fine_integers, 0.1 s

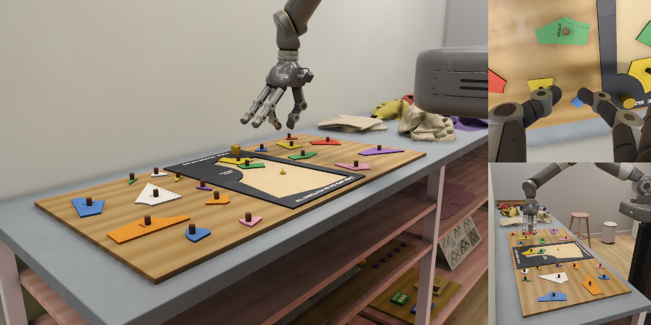R 746 -153 104, 4 4 -100, 10 99 5, 21, tips 0 -23 176, 30 119 162, 0 21 178, -30 119 162. Base. Camera -153 671 315, 77 -58 -26, -60 -80 -3
74650,-15324,10422,1581,30970,728,2133,0,-2333,17584,3034,11945,16161,0,2130,17819,-3035,11944,16162,0,0,0

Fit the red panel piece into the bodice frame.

74563,-21519,10208,6484,30089,532,2146,0,-2349,17580,3034,12245,15861,0,2140,17813,-3034,12244,15862,0,0,1
